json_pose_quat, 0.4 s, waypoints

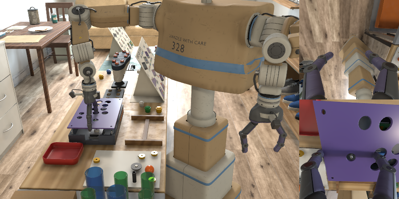R 327 -346 92, -1 1 -100, -79 -61 0, 116, tips 0 -68 147, 0 64 147. L 262 362 213, 0 0 -100, 67 -75 0, 78, tips 0 48 146, 0 -47 147. Base. Camera 1067 629 749, -68 -60 -43, -65 76 -2
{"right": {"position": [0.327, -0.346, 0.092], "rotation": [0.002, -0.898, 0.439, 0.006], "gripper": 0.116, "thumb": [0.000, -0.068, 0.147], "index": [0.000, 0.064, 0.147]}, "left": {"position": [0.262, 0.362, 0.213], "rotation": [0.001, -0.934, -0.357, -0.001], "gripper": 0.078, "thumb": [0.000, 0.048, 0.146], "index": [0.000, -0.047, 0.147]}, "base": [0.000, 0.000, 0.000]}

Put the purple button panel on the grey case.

{"right": {"position": [0.327, -0.346, 0.083], "rotation": [-0.001, -0.898, 0.440, 0.006], "gripper": 0.101, "thumb": [0.000, -0.031, 0.150], "index": [0.000, 0.005, 0.142]}, "left": {"index": [0.000, -0.048, 0.147]}}
